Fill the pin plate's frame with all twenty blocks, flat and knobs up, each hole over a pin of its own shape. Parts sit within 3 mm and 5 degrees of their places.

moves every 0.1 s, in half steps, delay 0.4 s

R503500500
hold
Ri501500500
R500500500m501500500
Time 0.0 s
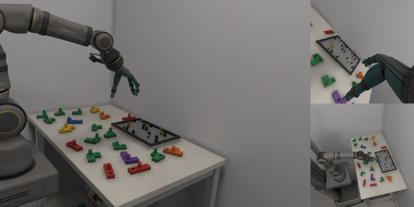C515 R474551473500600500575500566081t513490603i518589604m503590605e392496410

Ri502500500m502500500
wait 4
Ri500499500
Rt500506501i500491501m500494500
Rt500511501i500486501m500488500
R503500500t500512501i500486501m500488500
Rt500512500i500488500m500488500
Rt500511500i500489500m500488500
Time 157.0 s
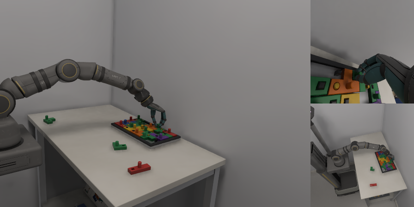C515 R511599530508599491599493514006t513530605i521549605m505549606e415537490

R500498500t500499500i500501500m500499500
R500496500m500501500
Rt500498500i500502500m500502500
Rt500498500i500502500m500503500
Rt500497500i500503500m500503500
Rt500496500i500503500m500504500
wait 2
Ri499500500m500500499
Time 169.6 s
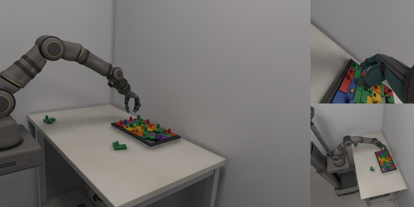C515 R472589550499600502587500550023t513522605i520557606m506557606e402515483

R334500495497540503500
R335500491497540503500
R335500488497540503500
R335500483496538504500
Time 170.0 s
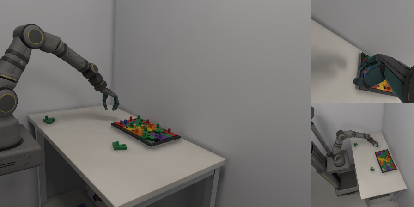C515 R444589552497600501596503526023t513522605i520557606m506557606e382506486

R335500480497538506500
R334500474499536504500
R337504471499536504500
R346512468497532503500
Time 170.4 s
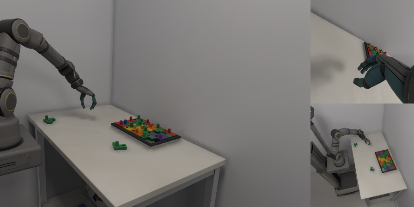C515 R416589550496600502600504503023t513522605i520557606m506557606e370502482

R367526471497528503500
R397536474497522503500
R437538483497514503500
R468532490
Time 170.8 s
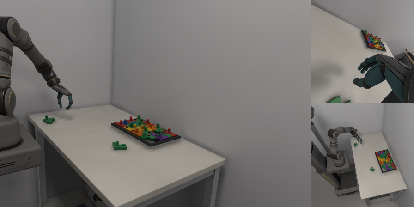C515 R388590546494600503598507482023t513522605i520557606m506557606e363501479

R489520498
hold
hold
hold
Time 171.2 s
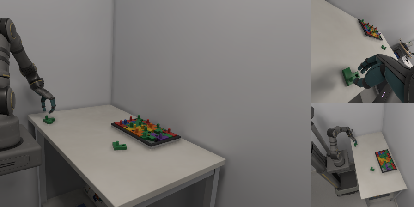C515 R371595542493600503595507470023t513522605i520557606m506557606e358502481

hold
hold
hold
R504498498
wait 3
R503516500501502501500t500502500i500498500m499498500
R501532501t500506500i500494500m499494500
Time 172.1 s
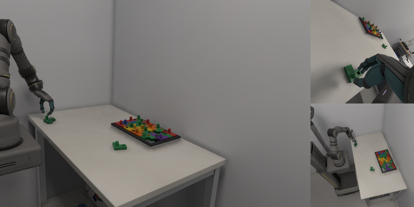C515 R370597542493600502595508470023t513522605i520557606m506557606e358503483

R503536500i500494500
R503526500t500505500i500493500m500494500
R503514500t500505500i500493500m500494500
Rt500504500i500493500m500494500
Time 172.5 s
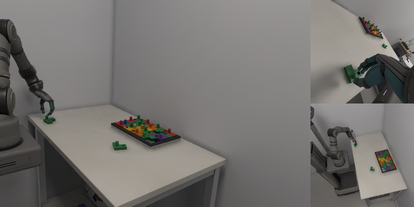C515 R370598542492600503595508469021t513522605i520556606m505556606e358503483

Rt499500500i499493499m500499499
Rt500504499i499498499m500497498
Rt500508497i499498498m500496497
Rt501506498i499500499m500497499
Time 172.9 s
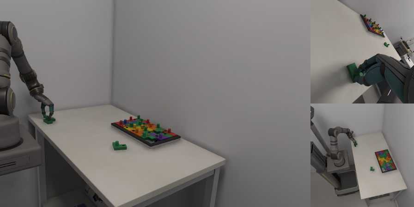C515 R370603542492600503595508469007t513528605i521547606m505549606e357505486

Rm500498499
hold
R501480499
R501446499
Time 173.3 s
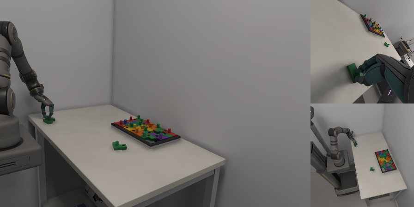C515 R370603542492600503595508469006t513528605i520546605m505548605e357505486

R507422498
R515416498500498500500
R547430499500490500500
R588450499500480500500
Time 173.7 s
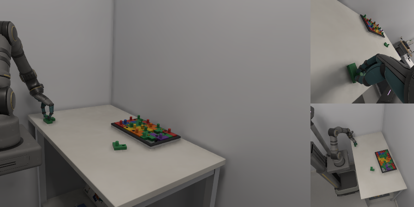C515 R370601542492600503595508469006t513529604i520547605m505549605e357505485

R630472496500470500500
R657488491499464499500
R668496487500460497500
R670498482500458497500t499505499i500497499m500496499
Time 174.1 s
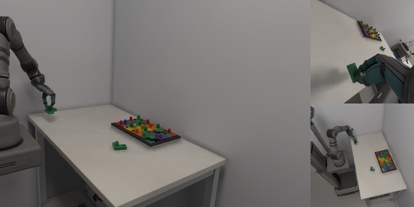C515 R374588542492600503596508472006t513529604i520547605m505549605e360501478

R671498475501458499500
R671498469501456499500t499506498
R668500463501454499500t500506498m500496498
R665500458503454497500
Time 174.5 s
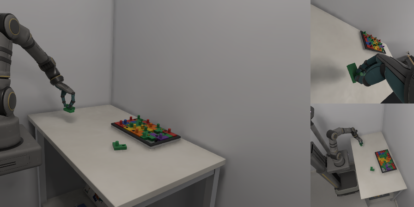C515 R400586541492600501599508493006t513529604i520547605m505549605e366499473

R661498454503454497500
R655498449503454497500
R647498445501456496500
R641500439501456496500
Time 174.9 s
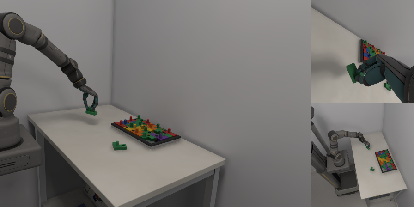C515 R429586536492600498598508519006t513529604i520546605m505549606e371498471

R635500431503456497500
R632500426503454497500
R630498416504450498500
R630498407504448498500
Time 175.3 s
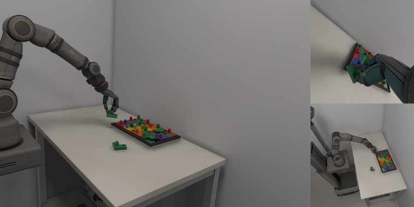C515 R454586528494600497589507544006t513529604i520546605m506549606e380500472

R627500396504446498500
R622502386504446498500
R605508387503450497500
R586518400503458497500
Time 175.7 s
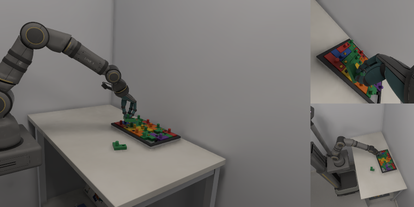C515 R477586515495600496574506567006t513529604i520546605m506549606e396504467

R557524425501470499500
R533524454501482499500
R514518478
hold
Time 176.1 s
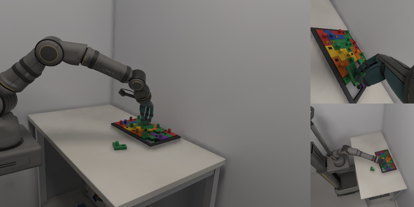C515 R497587497497600496550505586006t513529604i520546605m506549606e414516457

Rt501504499i500499500
hold
hold
hold
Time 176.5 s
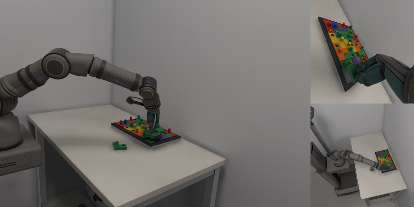C515 R503591489498600497541504591006t513529604i520546605m506549606e421525453

hold
hold
R499500501
hold
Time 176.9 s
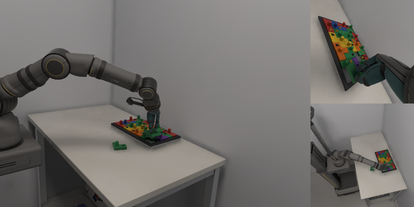C515 R503591489498600497541504591006t513529604i521547606m506549606e421525453

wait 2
R500508500504498496500
R499518499508498494500
R499522499508498494500
R499522499
R499518501
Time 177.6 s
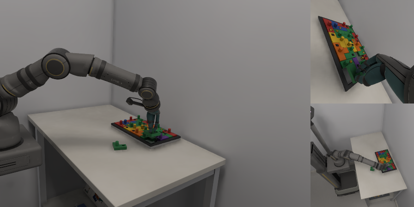C515 R503591489498600497541504591006t513529604i521547606m506549606e421525453

R499518501
R500518500
R501518501
R503518500
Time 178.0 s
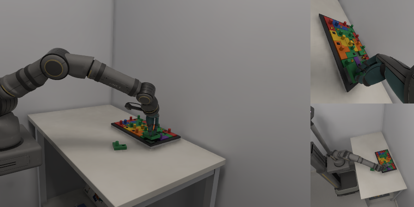C515 R503595489501600501540499592006t513529604i521547606m506549606e421525451

R501518501
R500512500
hold
hold
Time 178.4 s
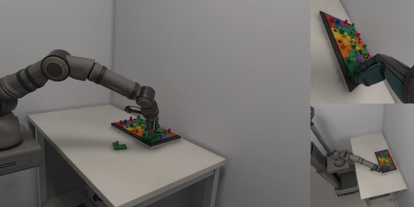C515 R503598489501600501540499592006t514529604i521547606m506549606e422526450

hold
Rt500502499m500498499
R500496500t499500500i500499500m500499500
Rt500499500i500501500m500501500
Rt500498500i500502500m500502500
Rt500498500i500503500m500503500
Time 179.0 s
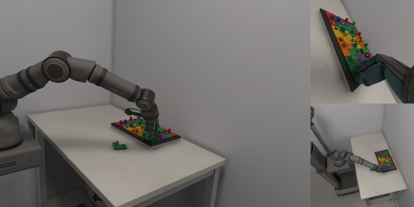C515 R503600489501600501540499592006t514529604i521547606m506549606e423527450

Rt500497500i500504500m500503500
Rt500497500i500505500m500504500
Rt500499500i500505500
R500492500t500499500i499505500m500503500
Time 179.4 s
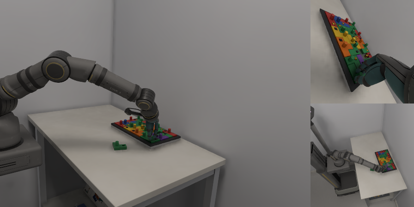C515 R503599489501600501540499592009t513527604i521547606m506550606e422527450

R500470500t500497500i499505499m500503499
R494450497500502500500
R480446492501508499500i500502500
R457458485503518500500m500501500
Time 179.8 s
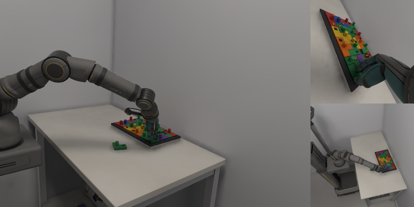C515 R503599489501600501540499592016t513524604i521552606m506554606e422527450

R421476471504532498500
R389490462507544498500
R368500456507552498500
R366510454506554497500
